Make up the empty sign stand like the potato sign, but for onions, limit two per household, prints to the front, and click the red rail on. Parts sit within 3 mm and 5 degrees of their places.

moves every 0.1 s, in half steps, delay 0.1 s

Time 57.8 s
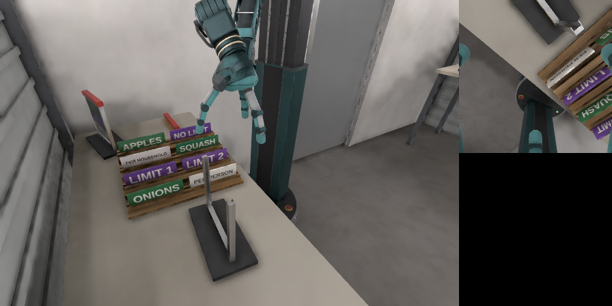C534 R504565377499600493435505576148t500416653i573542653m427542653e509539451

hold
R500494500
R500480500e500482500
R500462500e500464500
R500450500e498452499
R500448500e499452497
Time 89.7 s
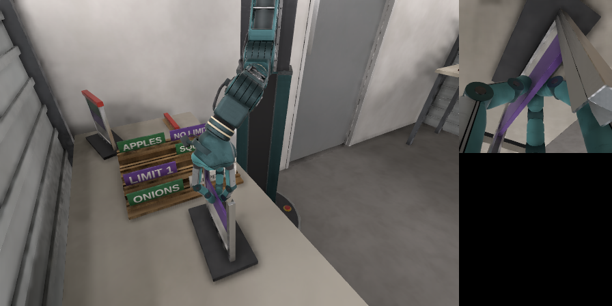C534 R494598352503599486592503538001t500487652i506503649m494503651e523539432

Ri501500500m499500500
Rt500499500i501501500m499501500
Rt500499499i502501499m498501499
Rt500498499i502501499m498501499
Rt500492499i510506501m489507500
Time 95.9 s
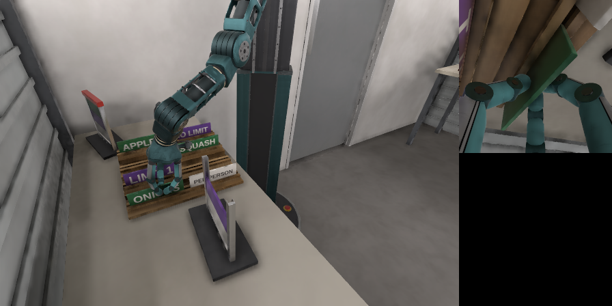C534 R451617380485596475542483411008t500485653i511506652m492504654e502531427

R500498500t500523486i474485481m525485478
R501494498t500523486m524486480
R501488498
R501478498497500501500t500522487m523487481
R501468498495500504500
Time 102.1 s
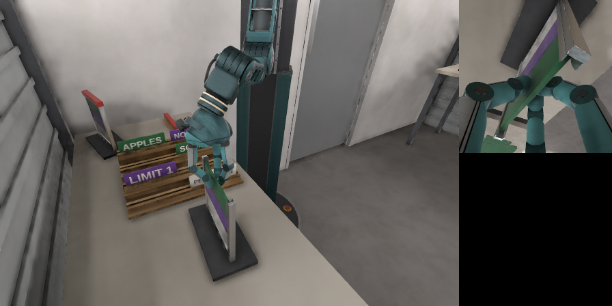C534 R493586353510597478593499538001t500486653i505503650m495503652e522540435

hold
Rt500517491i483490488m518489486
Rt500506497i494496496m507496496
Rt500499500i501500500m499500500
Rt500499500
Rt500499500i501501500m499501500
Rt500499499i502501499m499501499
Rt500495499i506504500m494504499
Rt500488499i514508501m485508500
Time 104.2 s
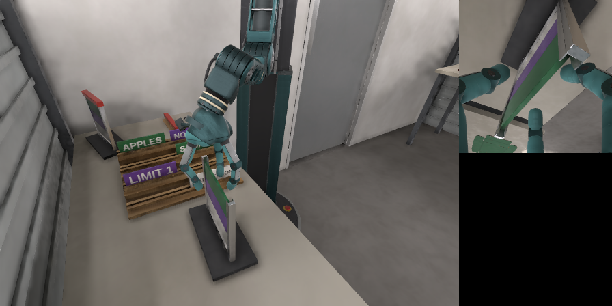C534 R493584353510597477593499538063t500459652i534520652m465520653e522540435

R492442514495510497500
R485438535489524494500
R478446557483538493500
R468462580476554489500
R462476595472564489500
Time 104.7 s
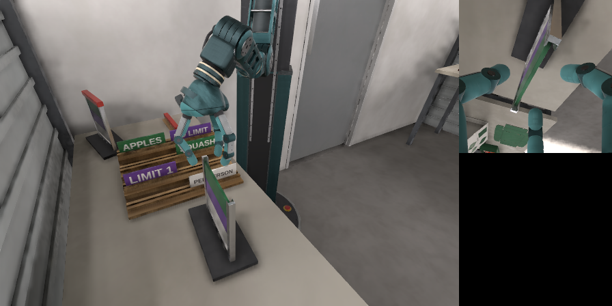C534 R490570361508594466598498518063t500459652i534520652m465520653e523543443

R462488595472562489500
R465494581475554491500
R473500558482540495500
R483502536489526499500
R491502516496512500500
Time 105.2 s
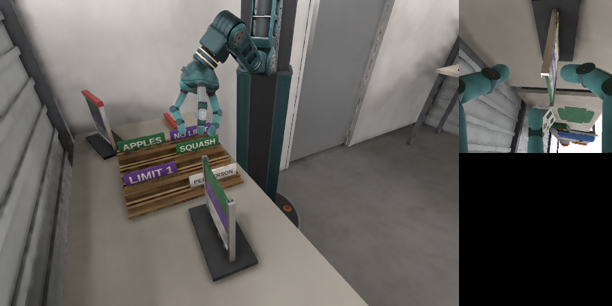C534 R481567381494584446596490473063t500459652i534520652m465520653e528547461

hold
hold
R500500500
B500500499
B503500491
B507500475
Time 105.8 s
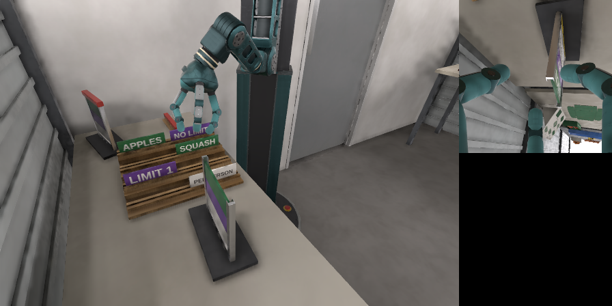C534 R480568382492583445595489470063t500459652i534520652m465520653e528547461

R498500499 B512500457
B516499442
R495502497 B519499433
B521499429
B520499432
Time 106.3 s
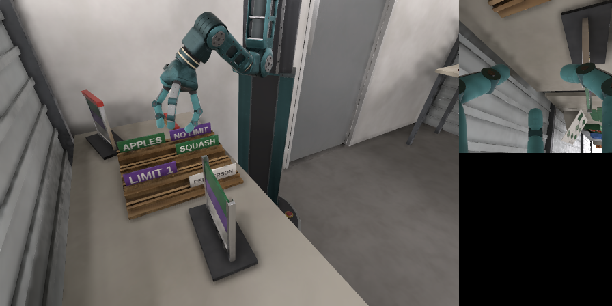C534 R460568386482583447588489453063t500459652i534520652m465520653e521547455

B518499438
B514499449
B510500465
B505500483
R504498500
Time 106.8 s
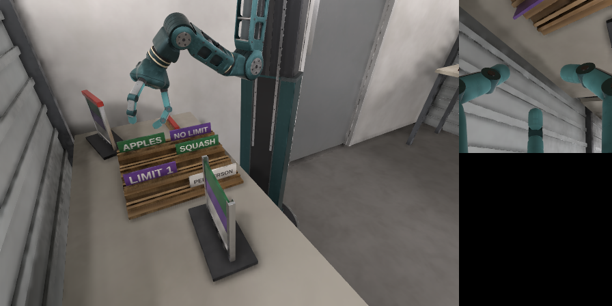C534 R440568394473583452578489438063t500459652i534520652m465520653e514547451

hold
hold
hold
hold
R496504511497508501500
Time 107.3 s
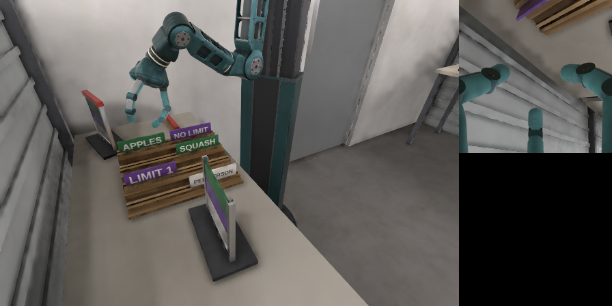C534 R441567394473583452578489438063t500459652i534520652m465520653e514547451

R494510531493516501500
R493518560487530502500
R489526583483542502500
R487536604481554501500
R487542616481560501500
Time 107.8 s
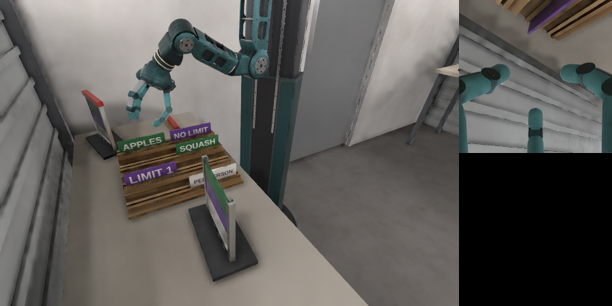C534 R438572408460578452561483422064t500459652i534520652m465520653e524547459

R488546623483564498500
R488546623485564494500
R486544622490564490500
R486542622492566485500
R483542623494568478500
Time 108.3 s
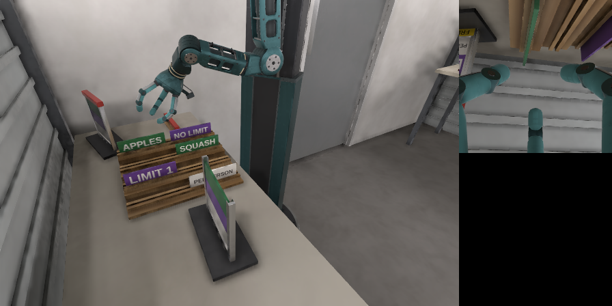C534 R435583440441575470509469405064t500459652i534520652m465520653e532546459

R480544621495568472500
R478546620496566466500
R478546620497564464500
R480544617497560460500
R483540611495556459500
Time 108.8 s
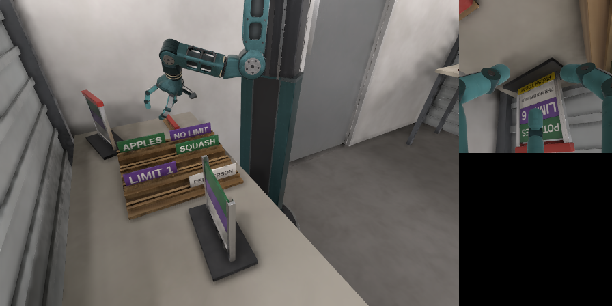C534 R430596472453588498448471420064t500459652i534520652m465520653e510547456

R489536603495550459500
R496534591496542461500
R501530569495530468500
R503526545495520475500
R504522523496510482500
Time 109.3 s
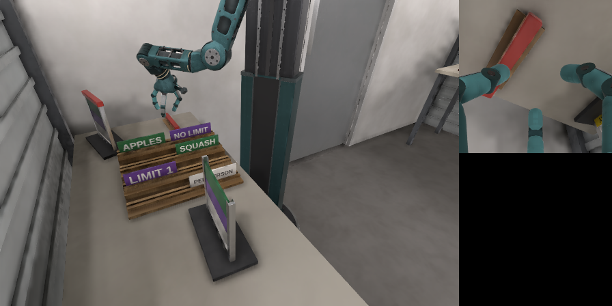C534 R430605496485599505416490447064t500459652i534520652m465520653e485539466

R502516508499504490500
R503508499
hold
hold
R500500500498500499500
